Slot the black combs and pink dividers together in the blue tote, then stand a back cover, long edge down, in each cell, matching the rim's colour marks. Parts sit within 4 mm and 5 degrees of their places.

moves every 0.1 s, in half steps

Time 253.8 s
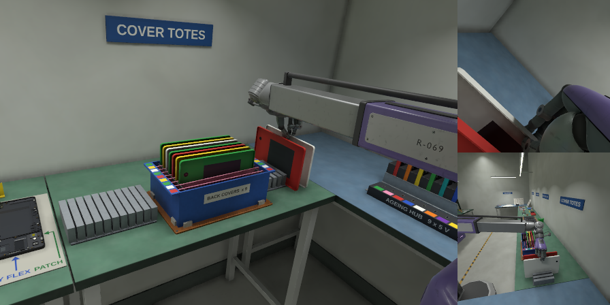C523 R567594527527596502582476552000t515541622i524554621m506554623r492530575l483531567e545550485

Rm499491496r500499496l502500496
Rr500499496l502500496
R501490499r500499496l501499496
R501476499501500499500r500499496l500499496
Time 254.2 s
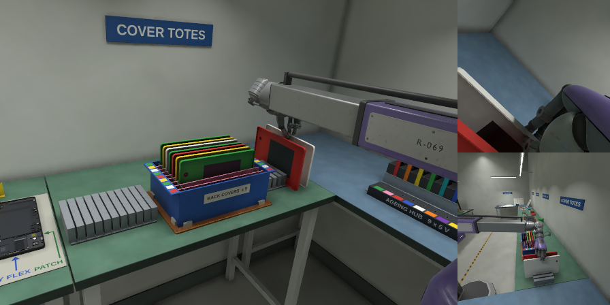C523 R567593527527596502582476552000t515541622i523554621m506554623r492529571l484530562e545550485

R501454499
R504426501501500496500m500491495r500499496l500500498
R507402502501500496500r500499496l501501498
R508388503
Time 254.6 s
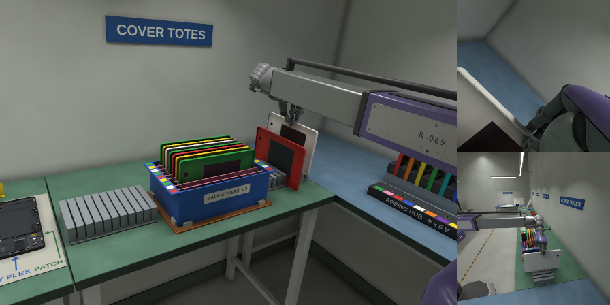C523 R568578527529596503581473552000t515541622i523554621m507553623r492528567l484530558e544539485

R508382503r500500496l500501499
R506382503
R499382496500498500500
R489390486501492499500
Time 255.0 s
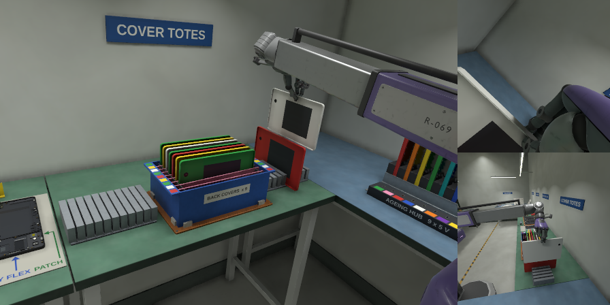C523 R568554527529596504581474553000t515541622i524554621m507553623r492528565l483531557e545519485

R471412464501480499500
R447454434500460500500
R428488411500446500500
R421500401501440501500
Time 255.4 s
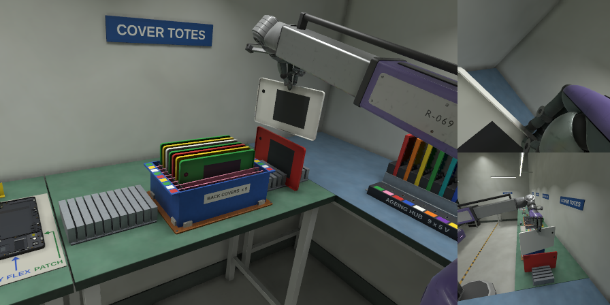C523 R557546514527595512562473574000t515541622i524554621m507553623r492528565l483531557e542510467

R419502403501438501500
R419504403499438501500
R419504403499438501500
R421502404499440501500
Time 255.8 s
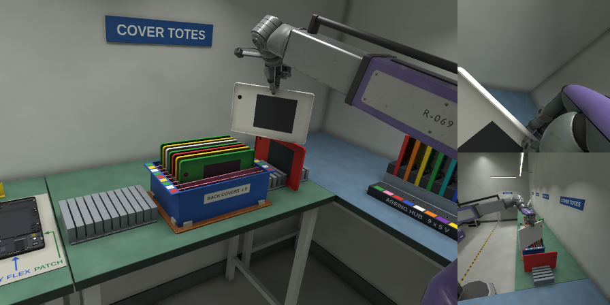C523 R540547495520595522526473593000t515541622i524554621m507553623r492528565l483531557e541511440

R422502406500440503500
R421502404500438503500
R421502404500438503500
R421502404499438501500
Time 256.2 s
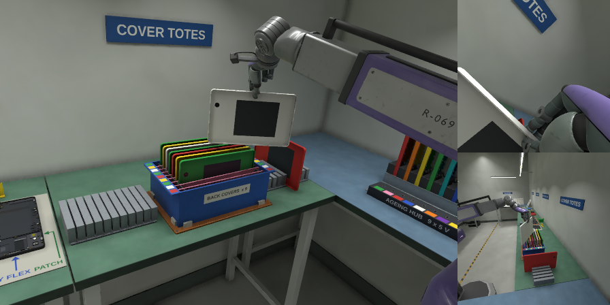C523 R523548476509595529485473595000t515541622i524554621m507553623r492528565l483531557e543512420

R423502410499440501500
R429502416499444501500
R442502431499454501500t501515494i498493498r500501498
R457500450499466501500
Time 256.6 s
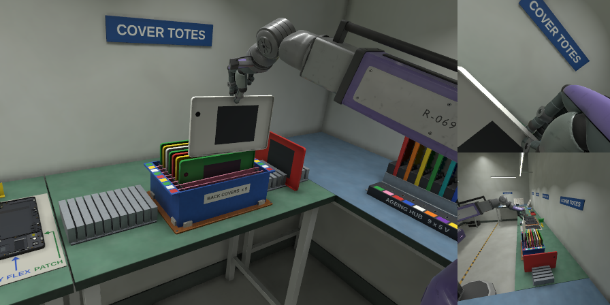C523 R509548460499595530453473584000t515541622i523554621m507553623r492529565l483531557e544513408

R474500470497478503500
hold
R500498497
hold
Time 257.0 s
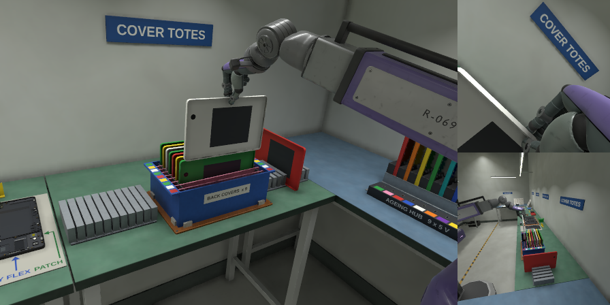C523 R507548458496596529448474581000t515541622i523554621m507553623r492529564l483531557e544513406

R503498500
hold
hold
hold
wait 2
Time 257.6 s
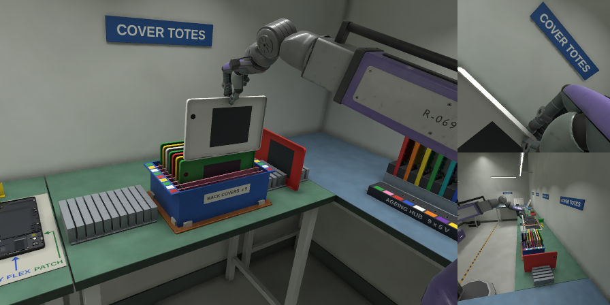C523 R507548458496596529448474581000t515541622i523554621m507553623r492529564l483531557e544513406

R504510504501498499500
R506522509
R504542510501498499500
R501554507
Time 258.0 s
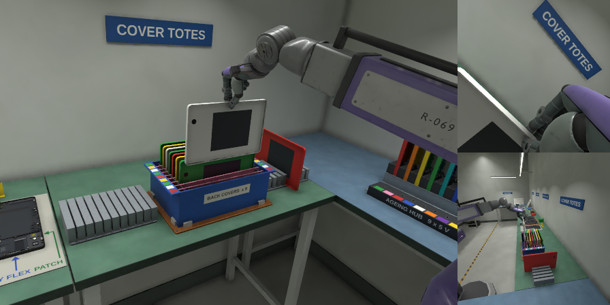C523 R507553459497596529447474580000t515541622i523554621m507553623r492529564l483531557e545517407

R499560504
R500558503
R501548501
R503536500
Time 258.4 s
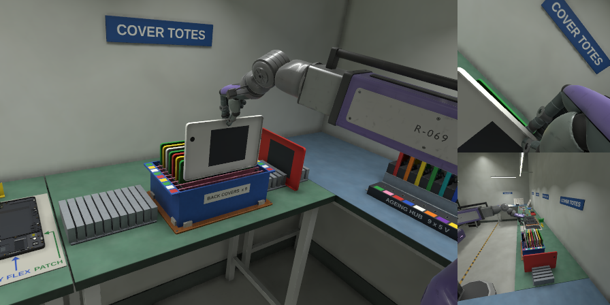C523 R506565460497596529447473580000t515541622i523554621m507553623r492529564l483531557e544527407

R503524500
R503520500
R503510500
hold
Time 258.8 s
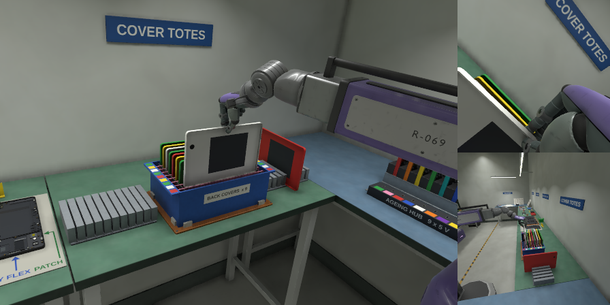C523 R506570460497596529447473580000t515541622i523554621m507553623r492529564l483531557e544530408

hold
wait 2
R501512499499502499500
R501528499499504499500
R501552499499506499500
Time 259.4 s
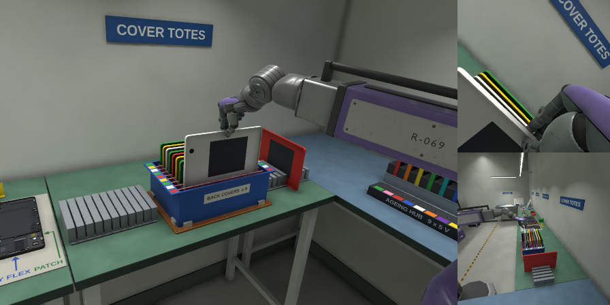C523 R506574460498596529448474581000t515541622i523554621m507553623r492529564l483531557e544532407

R501566499499510501500
R501568499499510501500
R501560499500508500500
R503550500
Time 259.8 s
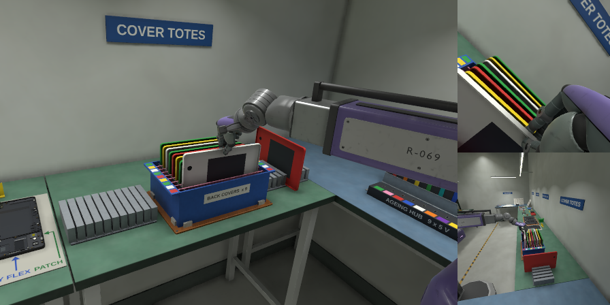C523 R506587460499596529453475584000t515541622i523553621m507553623r492529564l483531557e542543407

R503542500500502500500
R503530500
R503518500
R503508500
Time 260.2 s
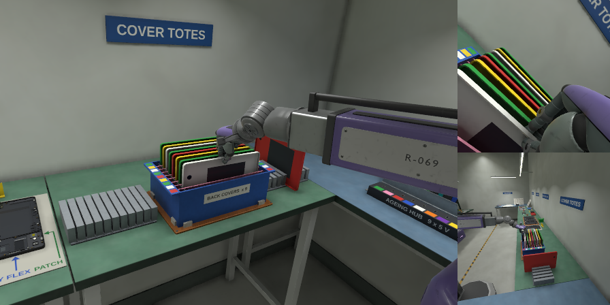C523 R506593460500596529453475585000t515541622i523553621m507553623r492529564l483531557e541549407

R503504500t501511495i500496498m499494497
Rt500504498i500499499m500498499r500500499
R503502500t500499500i500501500m500501500r500500501l500500501
Rr499500500l499500500
Rt500499500m500501500r500500499l500500499
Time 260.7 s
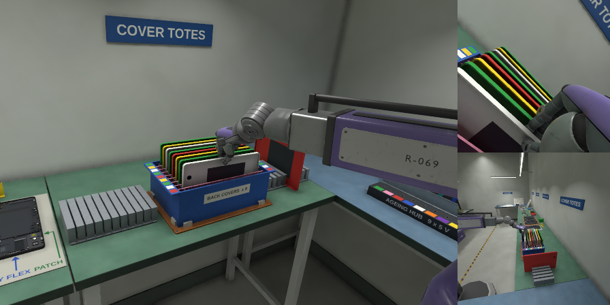C523 R506593460499596529453475585000t515540622i523555621m507555623r492529565l482531557e541549407

R503498497t500499500i500501500r500500499l501500500
Rt500497500i500503501m500503500l501500500
R504496496t500494500i500506502m500505500r500500503l500500502
R506496497t500495500l500500508
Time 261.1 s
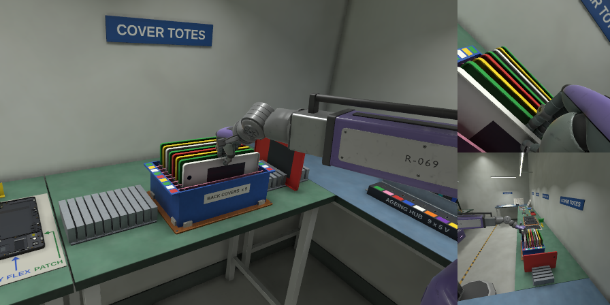C523 R506593459500596528453475585006t515537622i523558622m507558623r492529565l483531557e542549406

Rm499503500r499501509l500499508
R504498499l500501507
Rl500501504
Rr500501503
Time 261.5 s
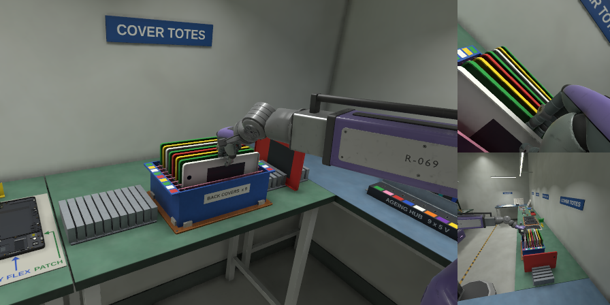C523 R507593459500596528453475585012t514534622i523561623m506561623r491530574l482531566e542549406

Rr500501503l500501502
R501490499i501500500r500501503l500501502
R503476497l500501505
R511460506500506500500i500501500m500501500
R524450522500518500500l500500502
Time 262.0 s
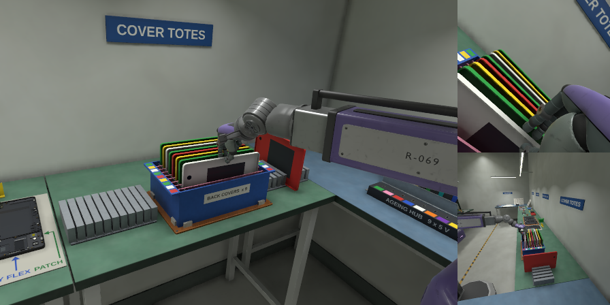C523 R507589459500596528454475585012t514534622i524561623m506561623r491531578l482532570e542546406

R538456544500532500500l500500501
R553474566500546500500i500501500
R563490579500556500500
R568498584500560500500
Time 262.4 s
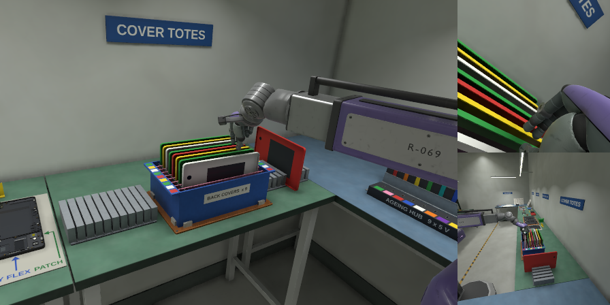C523 R517583470507596527480475595013t514534622i523562623m506562623r491531578l482532570e540541414

R570498586500560500500
R568498584500558500500
R568498584500558500500
R567498586500560500500
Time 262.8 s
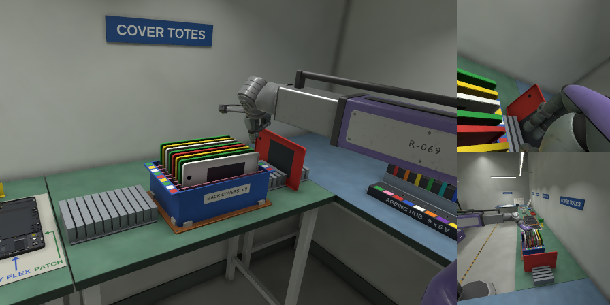C523 R530583487516596521519476595013t514534622i523562623m506562623r491531578l482532570e537541430

R567498586500560497500
R568498584500560497500
R568498584500558500500
R568498584500558500500
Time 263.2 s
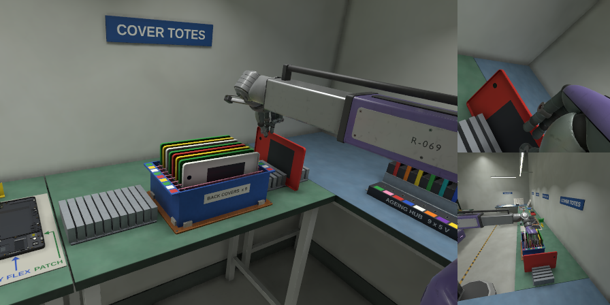C523 R544583504523596512555476580013t514534622i523562623m506562623r491531578l482532570e535541453

R567502583500556500500
R560508576500552500500
R546518556499540499500
R529528533499524499500
